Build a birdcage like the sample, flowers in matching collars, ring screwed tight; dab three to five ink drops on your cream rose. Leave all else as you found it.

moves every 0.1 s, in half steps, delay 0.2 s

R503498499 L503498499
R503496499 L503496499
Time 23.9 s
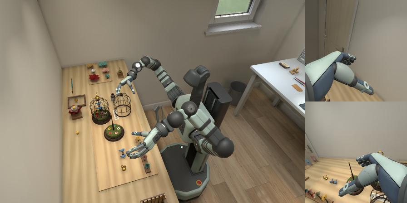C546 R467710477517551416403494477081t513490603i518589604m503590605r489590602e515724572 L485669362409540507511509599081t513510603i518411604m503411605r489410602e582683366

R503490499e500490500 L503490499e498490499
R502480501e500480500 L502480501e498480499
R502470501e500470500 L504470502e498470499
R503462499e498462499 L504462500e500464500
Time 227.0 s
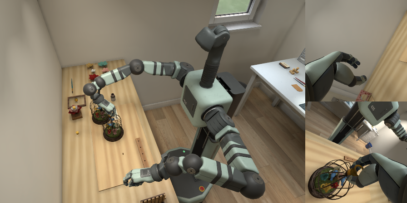C546 R445726447500600499594500466016t513521604i520550604m506551604r492534551e484668487 L486702335460591486592540501032t512483604i520438605m506438605r492467555e594675323

R501508504500542498500m499486493r500500498
R501508504500542498500t506526490r500501498
R500508504500538500500i498491496m498485493
R500508504500526500500
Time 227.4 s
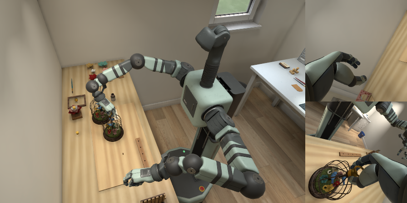C546 R445726447500600500581500441016t508522604i520548604m507552605r492534549e485662493 L486702335460591486592540501032t512483604i520438605m506438605r492467555e594675323

Rt511525491m497484493r500501499
hold
R502506502t513525491
R502506502
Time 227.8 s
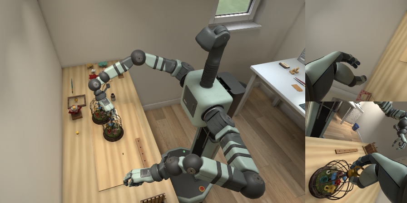C546 R445726447499600500571500430014t507523603i521548604m505552605r492535548e486658497 L486702335461591486592540501032t512483604i520438605m506438605r492467555e594675323

hold
R502502502
R502500502t510519494i497492497m501489495
R502500502t504507498i499497499m501496498
Rt500499500i500501500m499500500
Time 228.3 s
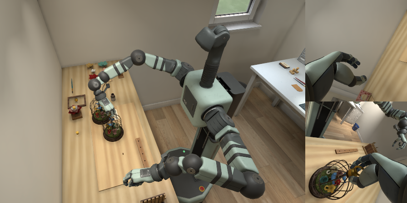C546 R445726447500600500571500430014t508523603i521549604m503551605r492536547e486658497 L485702335461591486592540501032t512483604i520438605m506438605r492467555e594675323

Rm499500500
Ri500501500m500501500
Rt501500500i500501500
Rt501498500i500503500m500503500
Rt502494500i500509500m500509499r500499502
Rt504492501i501514501m501511500r500499504
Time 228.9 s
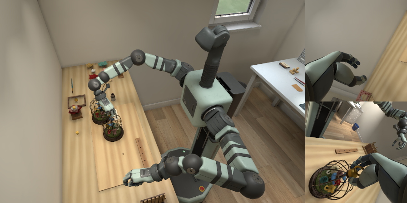C546 R445726447500600500571500430019t507521603i522551604m503553605r492536547e486658497 L485702335461591486592540501032t512483604i520438605m506438605r492467555e594675323

R503498504t504495501i499510501m502508500r500499504
Rt503498501r500499505
Rr500499504
Rt501501500i499500500
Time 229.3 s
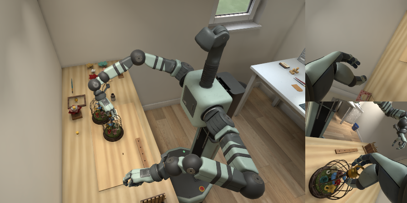C546 R445726447500600500571500429037t511514604i522563605m504563605r492535551e486658497 L485702335461591486592540501032t512483604i520438605m506438605r492467555e594675323

Rr500500502
Rr500500502
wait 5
R504500502
hold
hold
R502498502t500501500i500499500m500499500
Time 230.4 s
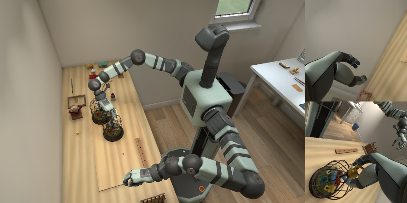C546 R445726447500600500571500430037t512514604i520564605m505564605r492534556e486658497 L485702335461591486592540501032t512483604i520438605m506438605r492467555e594675323

R500496502t500504500i500498500
Rt501513498i499494499m500494499r500500498
Rt502523494i499489498m500489497
Rt500498500i500500501m500500501r500501500
Ri501500501m500501501r500500501
Rt500505500i500499500m500498500
